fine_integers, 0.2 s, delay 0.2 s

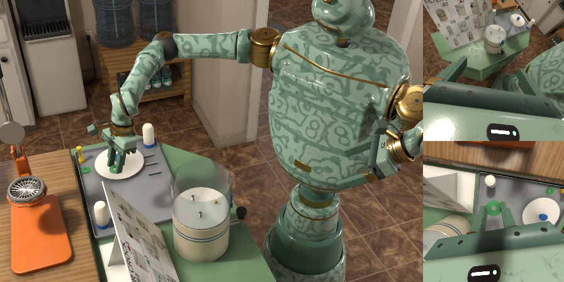R 534 -416 213, 26 -5 -96, -14 -99 1, 30. L 333 200 440, 26 -70 -67, -94 -35 0, 110. Base. Camera 1227 512 1266, -59 -48 -65, -64 77 2
53395,-41593,21293,30754,-2187,4174,3031,33295,20001,44003,20581,-14308,9240,11000,0,0,0

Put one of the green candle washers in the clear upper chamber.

52773,-32763,25960,31170,458,4064,76,33304,20024,44027,20577,-14304,9250,11000,18,-13,4
